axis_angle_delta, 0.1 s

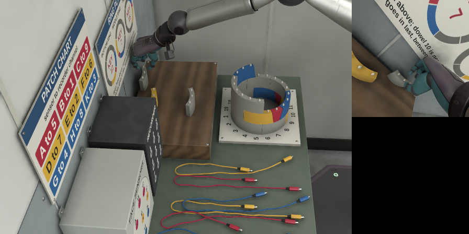R 848 -95 79, 14 -19 -97, 99 11 12, 14, tips 15 27 124, 15 68 125, 6 43 74, -10 40 66, -22 39 59. Base. Camera 522 1101 1064, 13 -69 -71, -99 -12 -7

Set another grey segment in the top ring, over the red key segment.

position: 0.0 -0.1 -0.6; gripper: 1.4; thumb: 0.0 0.1 0.0; index: 0.0 0.0 0.0; middle: 0.0 0.0 -0.1; ring: 0.0 0.0 -0.1; little: 0.0 0.0 0.0
base: 0.0 0.0 0.0
